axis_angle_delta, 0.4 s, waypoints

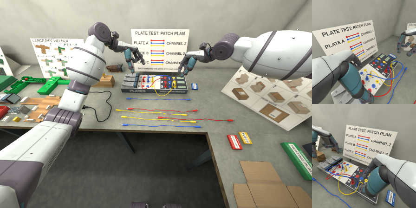R 789 -132 975, -8 44 -90, 98 20 1, 13, tips 21 34 153, 23 81 155, 9 55 93. L 838 145 981, -24 -39 -89, -90 44 4, 69, tips 22 4 153, 21 -117 155, 9 -54 93. Base. Camera 223 3 1351, 63 3 -78, 4 -100 0

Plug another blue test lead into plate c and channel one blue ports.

right position: -3.9 -3.2 -1.0; rotation: -0.99 -0.14 0.05 6.2; gripper: 1.5; thumb: 0.0 -0.1 0.0; index: 0.0 0.1 0.0; middle: 0.0 0.0 0.0
left position: -4.2 3.8 0.0; rotation: 0.71 -0.31 0.63 8.6; gripper: 4.6; thumb: 0.0 -1.6 -0.1; index: 0.1 1.6 -0.7; middle: 0.0 0.0 0.0
base: 0.0 0.0 0.0
